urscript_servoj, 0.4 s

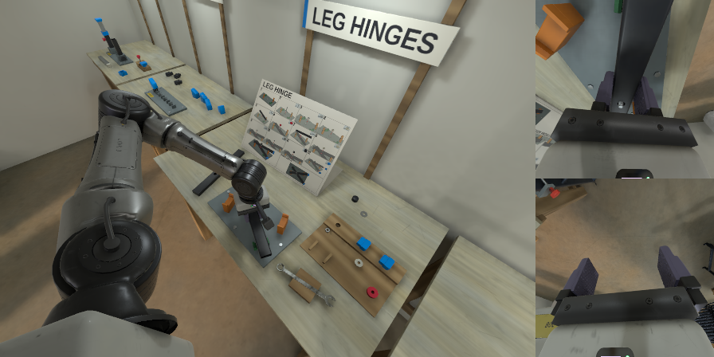R joints -32 95 46 141 103 -95 55, 299 -359 257, 0 0 -100, 0 -100 0, 94. L joints 66 94 -94 134 71 -69 -51, 281 428 56, 0 0 -100, -100 7 0, 33. Torso joints 260. Base. Head 68 49. Camera 189 72 646, 25 61 -75, 93 -37 0
servoj([-0.5594, 1.6572, 0.8019, 2.4590, 1.8049, -1.6638, 0.9537]) # right
rq_move(0) # right
servoj([1.1487, 1.6475, -1.6337, 2.3333, 1.2472, -1.2077, -0.8943]) # left
rq_move(164) # left
set_torso([0.260])
set_base([0.000, 0.000, 0.0000])
set_head([1.1874, 0.8548])

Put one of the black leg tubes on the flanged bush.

servoj([-0.5598, 1.6578, 0.8017, 2.4588, 1.8046, -1.6629, 0.9537]) # right
servoj([1.0982, 1.6079, -1.6706, 2.2946, 1.1804, -1.1439, -0.8669]) # left
rq_move(254) # left
set_base([0.000, 0.000, -0.0003])
set_head([1.1850, 0.8551])
